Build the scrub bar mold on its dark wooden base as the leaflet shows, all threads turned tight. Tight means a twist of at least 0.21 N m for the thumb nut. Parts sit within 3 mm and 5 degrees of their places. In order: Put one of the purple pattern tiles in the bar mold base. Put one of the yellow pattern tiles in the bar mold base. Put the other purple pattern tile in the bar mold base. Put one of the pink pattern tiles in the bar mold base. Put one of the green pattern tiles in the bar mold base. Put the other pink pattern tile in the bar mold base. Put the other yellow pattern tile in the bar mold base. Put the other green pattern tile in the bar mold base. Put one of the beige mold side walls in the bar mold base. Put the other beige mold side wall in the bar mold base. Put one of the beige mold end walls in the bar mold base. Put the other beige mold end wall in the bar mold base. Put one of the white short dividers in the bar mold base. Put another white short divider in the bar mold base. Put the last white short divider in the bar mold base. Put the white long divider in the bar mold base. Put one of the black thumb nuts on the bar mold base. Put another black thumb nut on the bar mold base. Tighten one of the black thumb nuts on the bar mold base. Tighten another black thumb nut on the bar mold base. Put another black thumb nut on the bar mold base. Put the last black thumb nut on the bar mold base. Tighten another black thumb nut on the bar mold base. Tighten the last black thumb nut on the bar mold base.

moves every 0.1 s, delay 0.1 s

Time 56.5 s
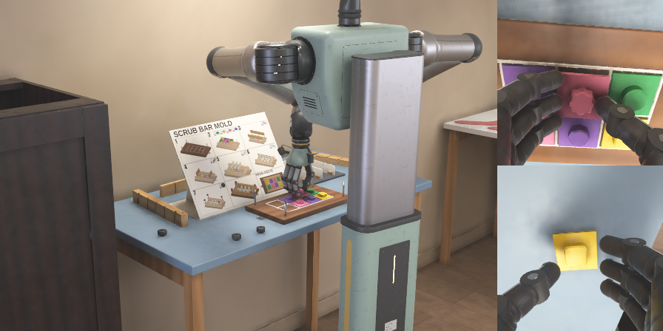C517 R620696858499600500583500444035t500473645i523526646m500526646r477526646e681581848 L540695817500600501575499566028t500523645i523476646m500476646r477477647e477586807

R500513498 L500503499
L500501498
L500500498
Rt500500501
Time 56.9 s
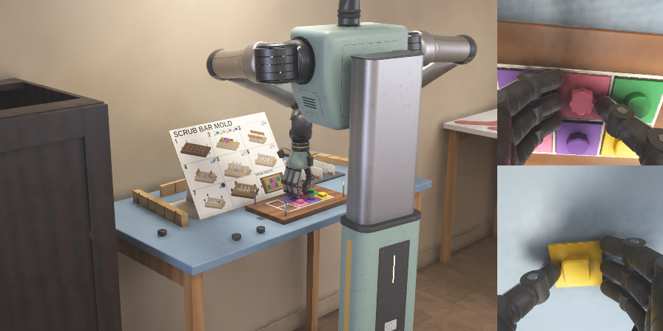C517 R620702858499600500583501444035t500473644i523526646m500526646r477526647e679583851 L540697818500600501575499567028t500523645i523476646m500476646r477477647e477588807

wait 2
Rt500502500i500497500m500497500r500497500 L500500499t500472487i500515496m500514496r500516495
Rt500505500i500496500m500495500r500495500 Lt500484494i500508498m500508498r500509497
Ri500496500 Lt500499499i500501500m500501500r500501499
Ri500501500m500501500r500501500 Lt500504500i500498500m500498500r500498500
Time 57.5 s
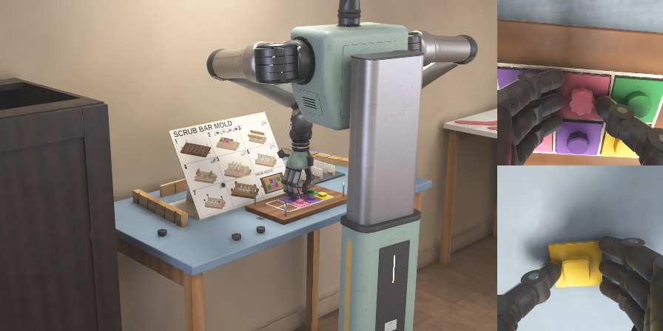C517 R620702858499600500583501444033t500474645i523524646m500524647r477524647e679583851 L540697817500600501575499567029t500523645i523476647m500476646r477477647e477588807

Rt500505498i500498499m500497499r500497499 Lt500505500
Rt500506498i500497499m500496499r500496499 Li500497500r500497500
Rt500507498i500496499m500495499r500495499 L500493499m500498500
Rt500508498i500496500m500495499r500495499 L499481499i500499500m500499500
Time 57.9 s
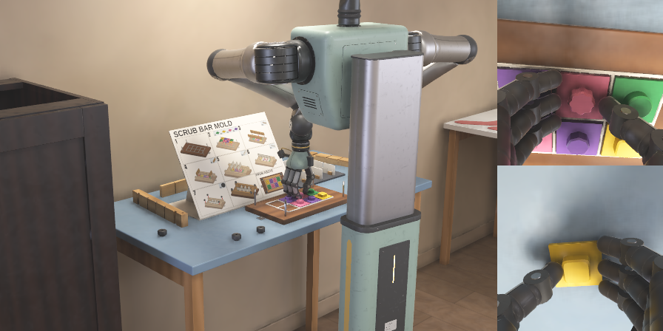C517 R620702858499600500583501444030t500475645i523523646m500523646r477523646e679583851 L540697817500600501575499567034t500527644i523474647m500475646r477475646e477587807

R499494499500499500500t500509498r500495499 L499464499501498500500
R499483498500498500500t500510497i500496499m500496499 L499449499500495500500i500501500r500501500
R490471495501496500500 L499439499500493500500e497449498
R476465489501492500500t500511497m500494499r500494499 L499437497500492501500e501441497
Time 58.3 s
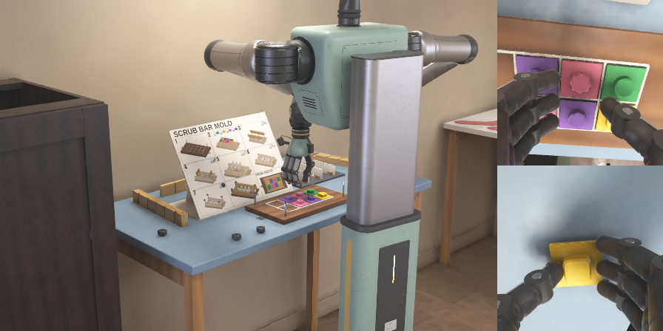C517 R620697858499600500584501446028t500476645i523522646m500522646r477522646e680582849 L540679818500600502571498570036t500527644i523474647m500474646r477474646e475572807

R461470484500487500500 L499436497500492501500e503437492
R449481481500484500500t500512496i500494499m500493498r500493498 L499436499499491500500e500438486
R444492478500482499500t500513496e441507544 L497437500499490500500e497449482
R443497476500480499500t500514495i500493498e433510540 L496435501499489500500e498445475
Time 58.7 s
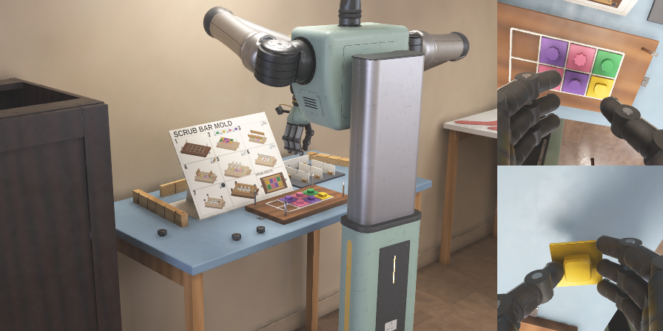C517 R602687852499600501593501464028t500476645i523523646m500522647r477522647e663582864 L540652817500600502562498579036t500527645i523475647m500474646r477475646e474547801

R445499471500479500500e428510534 L491437504499488500500e496449471
R447499469500479501500t500516494i500492497m500491497r500491497e425508527 L484440510499488500500e491459469
R449499466500478500500 L473449517499488500500e490464466
R449499465500477500500t500517493i500491497 L462461525500488500500e490473470
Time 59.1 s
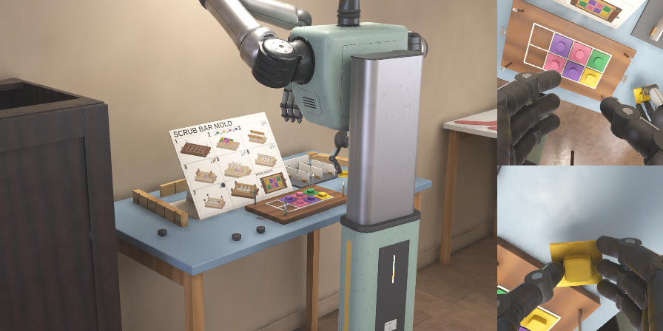C517 R581687842499600500600501491028t500476645i523523646m500522647r477522647e639585875 L536628820500600502549499587036t500527645i523475647m500474646r477475646e472531791

R449499464500477500500e418500504 L455473532500488500500e488488479
R450499463500477500500t500519493m500490497r500490497e418494496 L450486535500487499500e489498488
R452499463500478500500e425497488 L448495535500487500500e497495492
R454499461500479500500t500521492i500489497m500489497r500489497e429496482 L449498535500487500500e501497497
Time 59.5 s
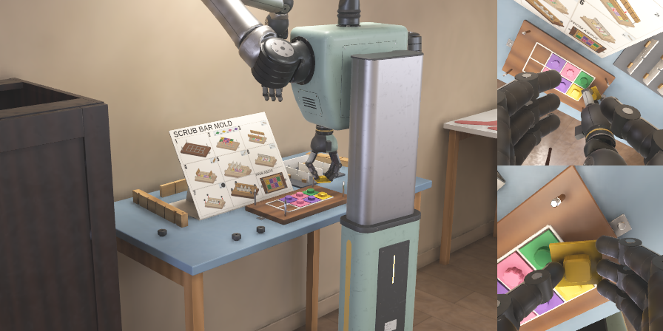C517 R559687828499600500597501525028t500476645i523523646m500522647r477522647e603585877 L517616834500600501532499595036t500527645i523475647m500474646r477475646e467524781

R454499461500480501500e433491477 L451498535500487500500
R454499461500481501500t500522491m500488496r500488496e438493471 L450499536501487501500
R454502462500484500500 L449504536501487501500
R456504464500486500500t500524490i500487496m500487496r500487496 L450511536501487501500
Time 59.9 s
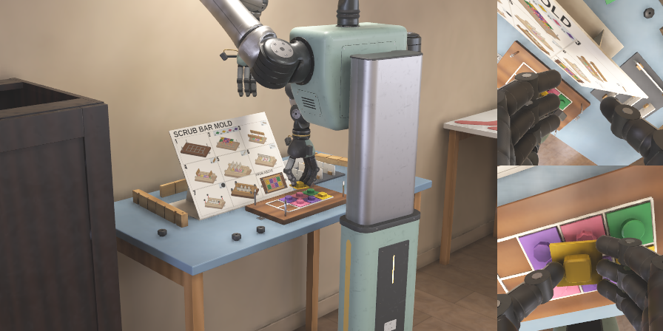C517 R535687810499600500583501555028t500476645i523523646m500523647r477522647e567583864 L492616852500600501511499599036t500527645i523475647m500474646r477475646e467526783

R465508471499490501500 L455523533500488500500
R479513482499494501500t500525489m500486495r500486495 L461536529500488500500
R491512492500497501500 L472548522501488501500
R499506498t500527488i500486495m500485495r500485495 L484557514501489501500
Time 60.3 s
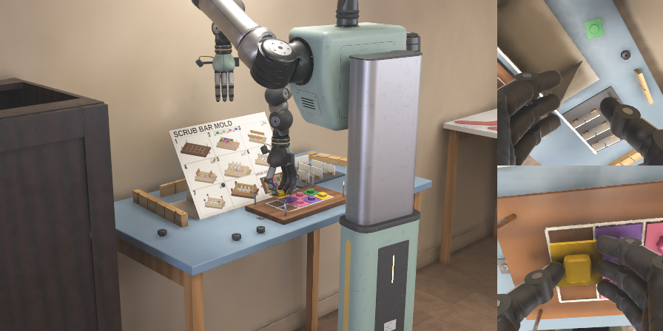C517 R522691800500600499575501566028t500476645i523523646m500522647r477522647e557587856 L472627866501600500492500600036t500527645i523475647m500474646r477475646e468539793

L492562507501489501500
Rt500528487i500485495m500484495r500484495 L498563502501490501500
L502565499501491500500
Rt500530486i500484495m500483494r500483494 L503565499501491500500
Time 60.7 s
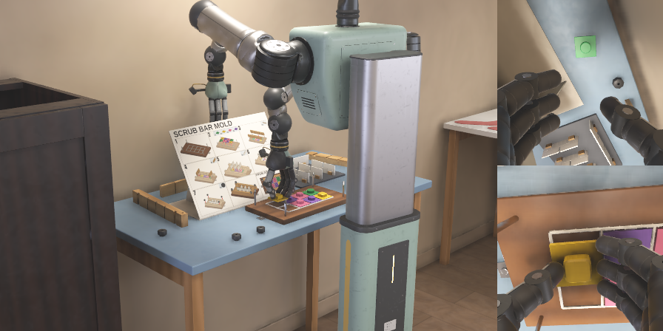C517 R522692800499600499575501566028t500476645i523523646m500522647r477522647e557588856 L469650869500600501478499598036t500527645i523475647m500474646r477475646e466552797

L503563499500492500500
L502560500500493500500
L502551500501495501500e506545507
R501499499 L502537499501497501500
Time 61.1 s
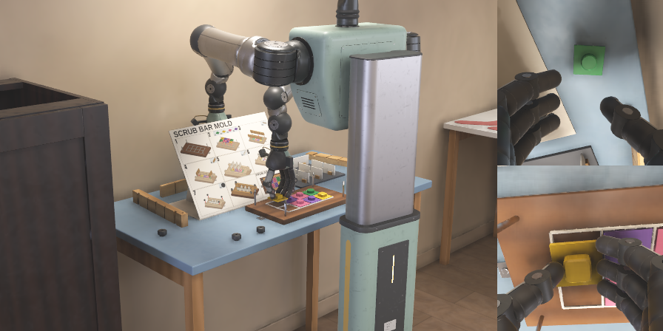C517 R522692800499600499575501566028t500476645i523523646m500522647r477522647e557588856 L469681869500600500466500594036t500527645i523475647m500474646r477475646e467575802

L502522498
hold
L501500499
hold
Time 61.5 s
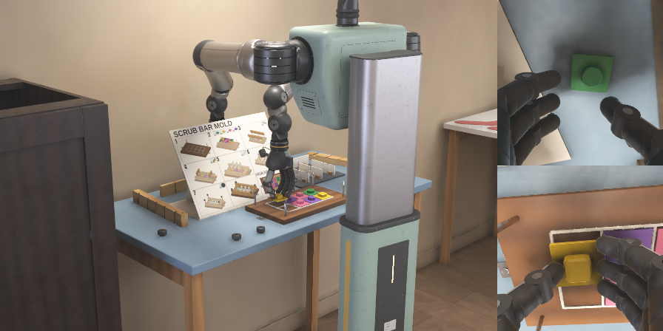C517 R522692800499600499575501566028t500476645i523523646m500522647r477522647e557588856 L469689869500600501464499593036t500527645i523475647m500474646r477475646e468580803

hold
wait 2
R501500500 L503498499
hold
L502499500
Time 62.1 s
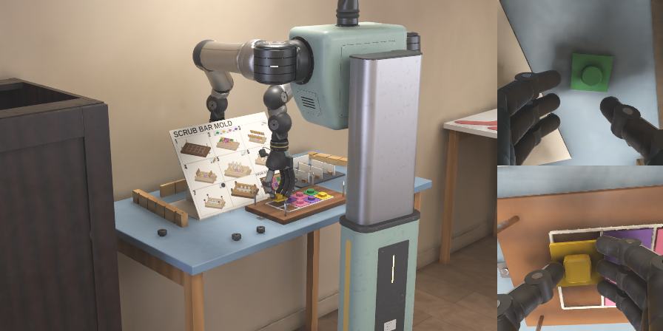C517 R522692800499600499575501566028t500476645i523523646m500522647r477522647e557588856 L469689869500600501464499593036t500527645i523475647m500474646r477475646e468580803

hold
hold
R500506500501501500500 L495511501
R500511500 L490523503500501500500
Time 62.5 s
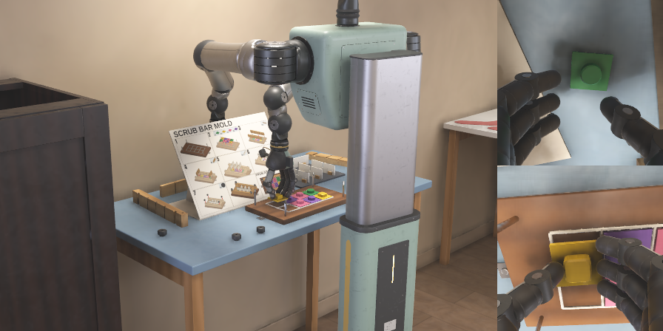C517 R522692800499600499575501566028t500476645i523523646m500522647r477522647e557588856 L469690870500600501464499593036t500527645i523475647m500474646r477475646e468580803

R500510499 L493528502e516531506
R501506500 L499525501
R501504500 L501515498
R501502499 L501503499
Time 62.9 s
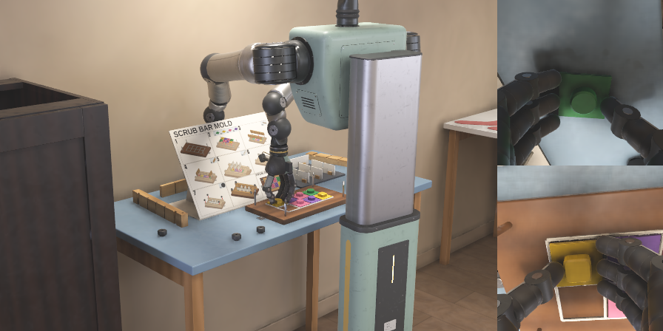C517 R521697800499600500576501566028t500476645i523523647m500522647r477522647e557591855 L466701871500600501465499594035t500527644i523475647m500474646r477475646e473591805

Lt500500501
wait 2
Rt500528487i500485495m500485495r500485495 Lt500498500m500503500r500503500
Rt500516494i500492497m500492497r500492497 Lt500496500m500505500r500504500
Rt500502499i500500499m500500499r500500499 Lr500505500
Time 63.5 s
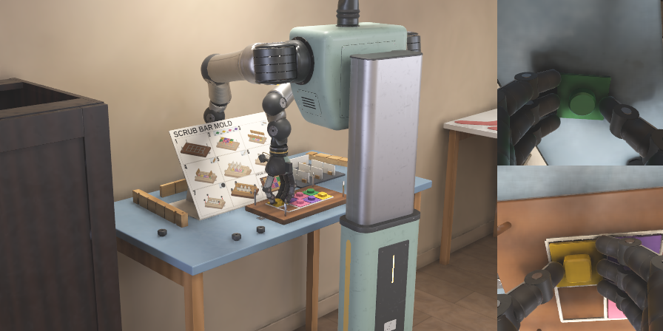C517 R521697800499600500575501566028t500476645i523523647m500522647r477522647e556591854 L466701871499600501465499594033t500526645i523474647m500475647r477476647e473591805

Rt500497500i500502500m500503500r500503500 Lt500496500m500505500r500505500
Rt500496500i500503500 L501501498t500496500m500505500r500505500
R501500500 Lt500500501m500502500r500501500
Rt500498500i500501500r500503500 Lt500488496i500506498m500506498r500506498
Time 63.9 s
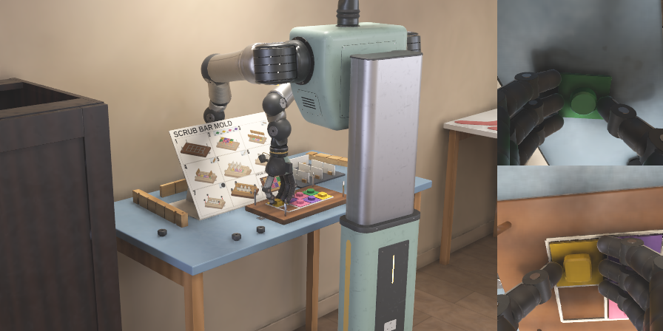C517 R521697800499600500575501566033t500474644i523525646m500524646r477524646e557591854 L466701871500600501465499594029t500524645i523474647m500478647r477478647e473591805

Lt500476490i500513497m500512496r500512496
Rr500502500 Lt500468484i500517495m500517494r500517494
Rr500502501
R501493500m500502500 L500495497i500515495
R502481500r500501501 L499483496
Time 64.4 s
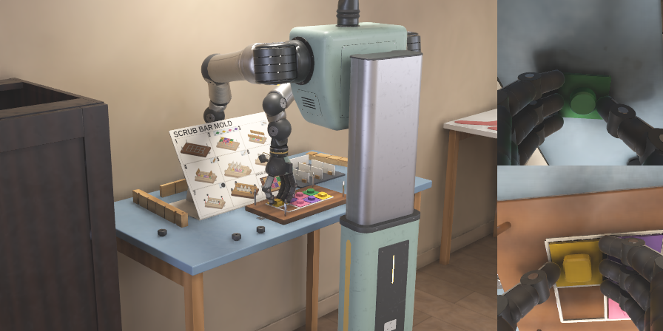C517 R522697800499600500576501566034t500473644i523525646m500525646r477526646e557590855 L466701871500600501465499594028t500524645i523477646m500478647r477478647e473590805

R506468504m500501500r500499500 L490471490
R515457512m500499500e513463516 L476465476
R525457522 L464471464
R535467531e537459528 L457481459
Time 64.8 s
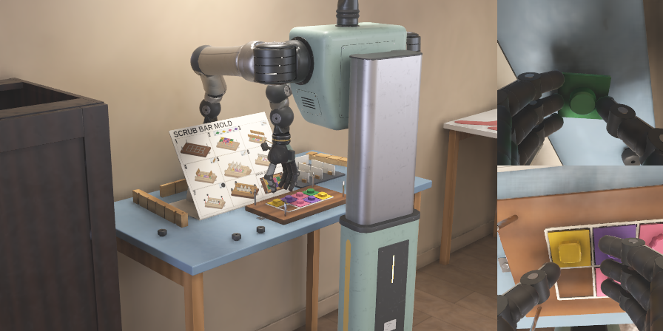C517 R524685803499600500576501565035t500473644i523525646m500526646r477526647e559581859 L461691866499600501465499594028t500524645i523477646m500478647r477478647e463582800

R543480539500500499500e549469532 L455491457
R546489544 L454496457
R547496543 L456499457
R547499543e571500525 L455499457e475504463
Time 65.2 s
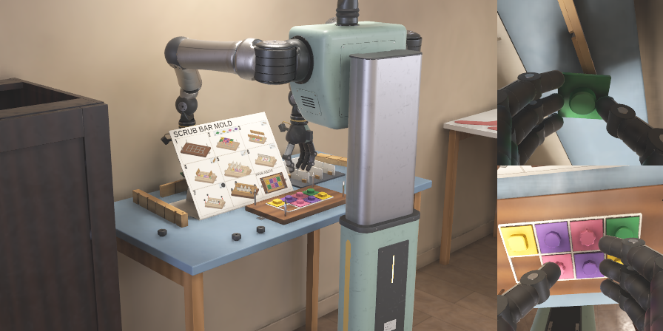C517 R541674818499600500576501565034t500473644i523525646m500525646r477526647e579568871 L441686848500600501465499594028t500524645i523477646m500478647r477478647e446575784

R547500543500500499500e576503519 L455498455
R547500543e577501511 L457499453
R547499544e576498503 L463499450e482503459
R546499543e574497496 L473499445e483505451
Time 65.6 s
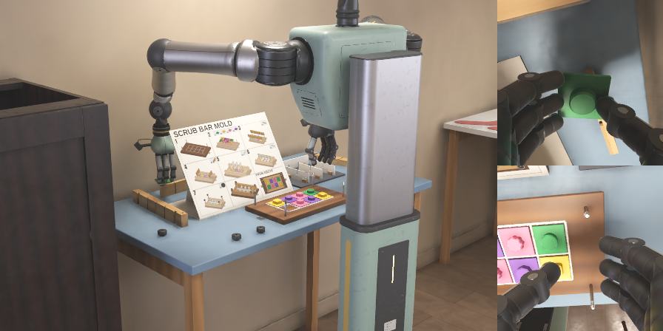C517 R564674839499600500576501566034t500473644i523525646m500525646r477526647e620568878 L419686827500600501465499594028t500524645i523477646m500478647r477478647e434575761

R546500542e572499489 L486499440500500500500e485501447
R545499541e567501484 L503499439e489496443
R540499536e553501483 L520500440e493496442
R530500526e535502486 L533498447e498502445
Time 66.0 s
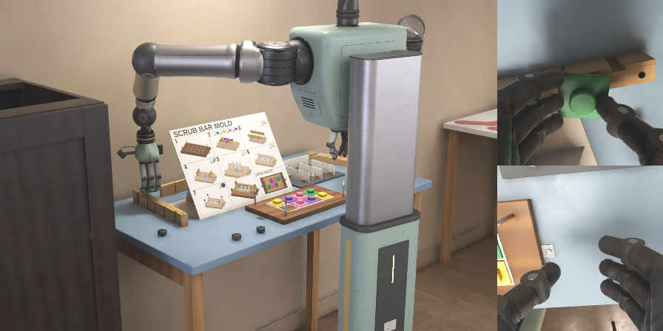C517 R581674855499600500576501565034t500473644i523525646m500525646r477526647e644568873 L414687804500600501465499594028t500524645i523477646m500478647r477478647e429575742

R518500516 L540500450e501509448
R507500507 L543500453e505507452
L547499457500502500500
L552499463500504500500
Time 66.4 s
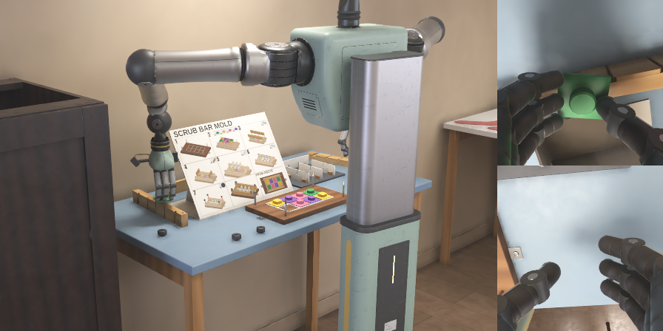C517 R590674863499600500576501565034t500473644i523525646m500525646r477526647e656569868 L430686782500600501465499594028t500524645i523477646m500478647r477478647e428577718

L557500472499508499500
L560499483500514499500
L562499494500520500500
L563500504500524500500e491501544
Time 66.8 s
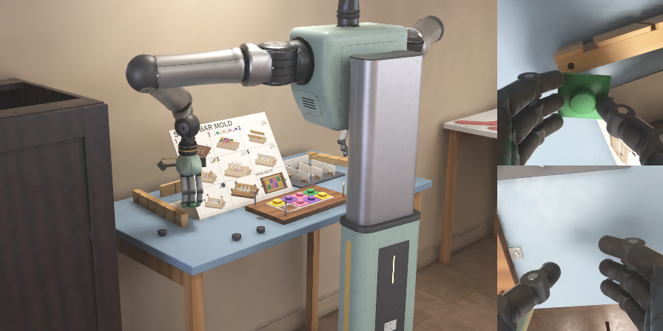C517 R590674862500600500576500565034t500473644i523525646m500525646r477526647e655568869 L454686770500600501477499597028t500524645i523477646m500478647r477478647e430579709

L563500511499527500500
L561499517500529500500
L561499520500530499500
L560499521500529499500e518509591
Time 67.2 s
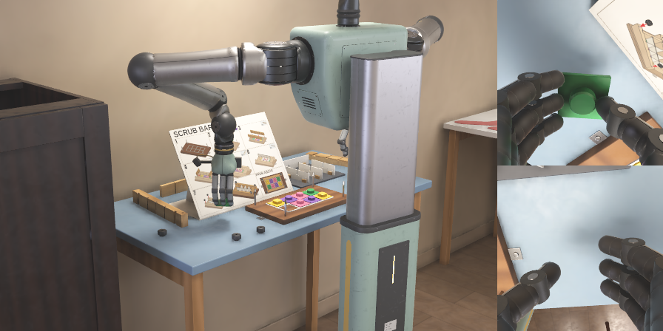C517 R590674863500600500576500565034t500473644i523525646m500525646r477526647e655568869 L484686775500600501522499597028t500524645i523477646m500478647r477478647e429582745

L561499521500528499500
L560500520500527500500
L559502520500525500500e547508580
L557504520500521499500e553505568
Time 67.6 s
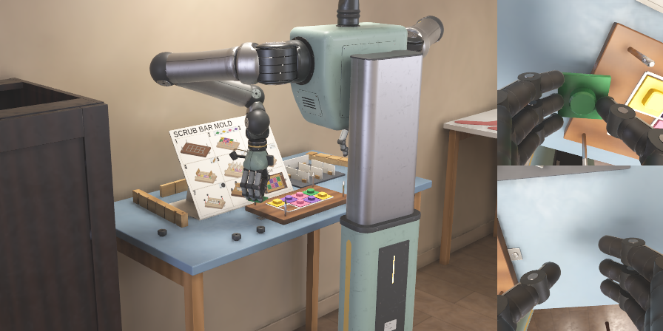C517 R590674863500600500576500565034t500473644i523525646m500525646r477526647e655568869 L510687784500600500560499580028t500524645i523477646m500478647r477478647e446586782

L548507516500516499500
L531512509501509499500
L514513503501504500500
L504507500
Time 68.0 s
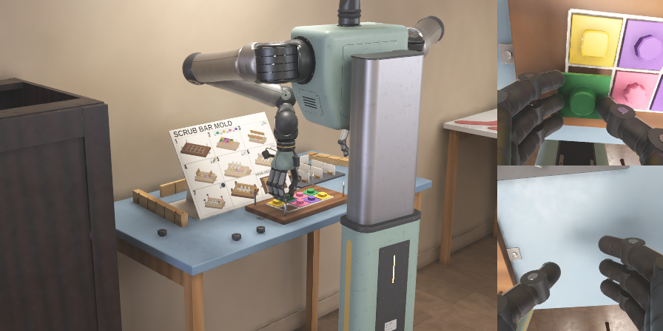C517 R591675863500600500576501565034t500473644i523525646m500525646r477526647e655568869 L527690790501600500574499567028t500524645i523477646m500478647r477478647e460590796

hold
hold
hold
hold
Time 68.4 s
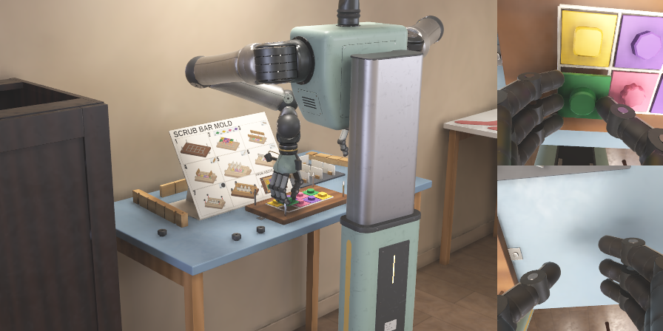C517 R590674863500600500576500566034t500473644i523525646m500525646r477526647e655568869 L528692790501600501575499566028t500524645i523477646m500478647r477478647e461592797

hold
L499500498
R499498498
L499500499
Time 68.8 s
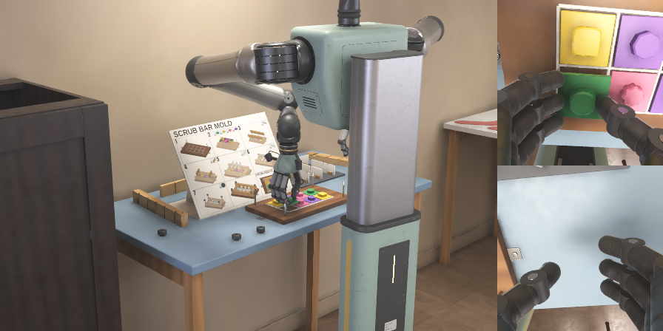C517 R590674863500600500576500565034t500473644i523525646m500525646r477526647e655568869 L528692790501600501575499566028t500524645i523477646m500478647r477478647e461592797

hold
hold
L501506498
L501511497500499500500
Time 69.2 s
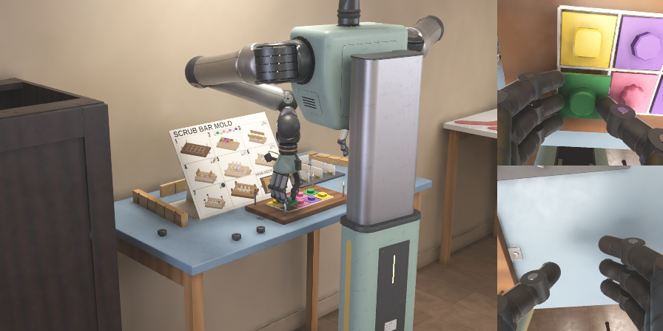C517 R590674863500600500576500565034t500473644i523525646m500525646r477526647e655568869 L528692790501600501575499566028t500524645i523477646m500478647r477478647e461592796

L501510497
L500506498
L500503498
L500502499
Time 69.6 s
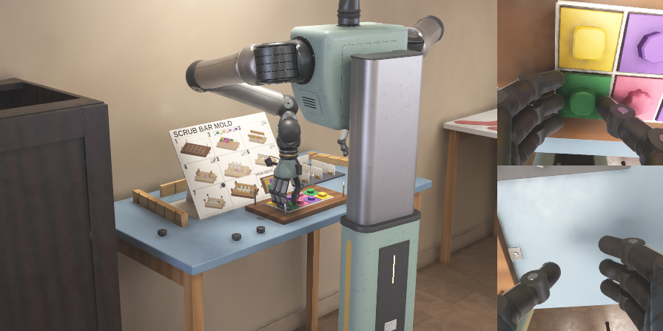C517 R590674863500600500576500565034t500473644i523525646m500525646r477526647e655568869 L528696790501600501574499567028t500524645i523477646m500478647r477478647e462595796

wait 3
Lt500472487i500513496m500515495r500516495
Lt500484494i500506498m500507497r500507497
Lt500500499i500498500m500498499r500498499
Lt500506500i500495501m500495500r500495500
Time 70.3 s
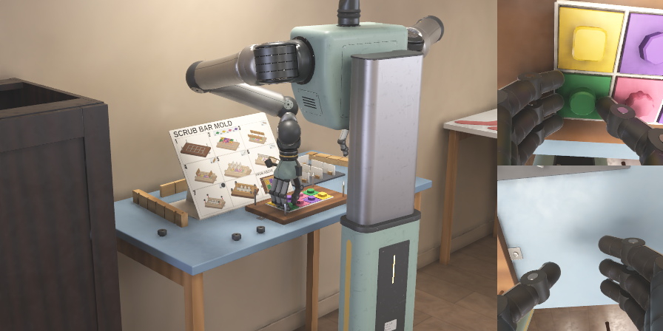C517 R590674863500600500576500565034t500473644i523525646m500525646r477526647e655568869 L528697790501600501574499567028t500523645i523477646m500477647r477478647e462595796

Lt500508500i500495500m500494500r500494500
Li500496500m500496500
Lt500503500m500498500r500498500
hold
